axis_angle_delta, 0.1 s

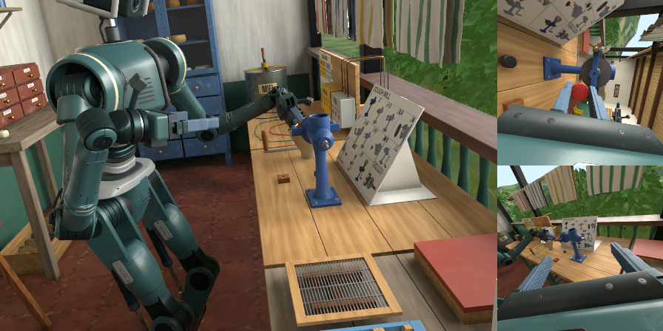R 380 -324 357, 60 79 -14, 80 -60 1, 110. L 500 248 189, 49 -82 -29, -7 -37 93, 30. Base. Camera 739 -1169 560, -28 90 -33, 96 25 -11

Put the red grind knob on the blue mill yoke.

right position: 0.0 0.0 0.0
left position: 0.9 0.6 1.4; rotation: -0.93 0.09 0.36 9.7; gripper: 1.9
